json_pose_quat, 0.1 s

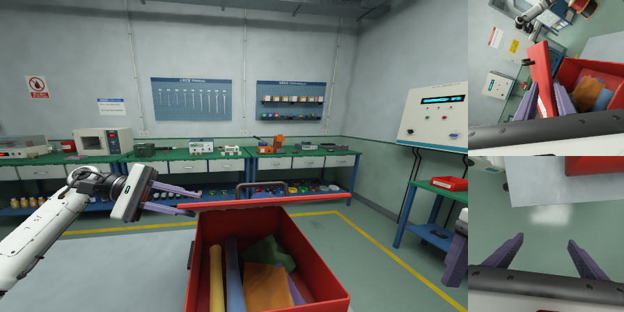R 297 -484 1022, 0 0 -100, 97 -23 0, 100. L 521 39 1141, -16 -96 -23, -54 28 -80, 33. Base. Head -8 14. Camera 163 -13 1352, 96 -13 -24, -14 -99 0
{"right": {"position": [0.297, -0.484, 1.022], "rotation": [0.001, 0.784, 0.621, 0.001], "gripper": 0.100}, "left": {"position": [0.521, 0.039, 1.141], "rotation": [0.234, 0.175, -0.765, 0.574], "gripper": 0.033}, "base": [0.000, 0.000, 0.000], "head": [-0.139, 0.243]}

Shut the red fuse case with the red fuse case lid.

{"right": {"position": [0.296, -0.484, 1.022]}, "left": {"position": [0.501, 0.039, 1.124], "rotation": [0.210, 0.145, -0.790, 0.558], "gripper": 0.032}}
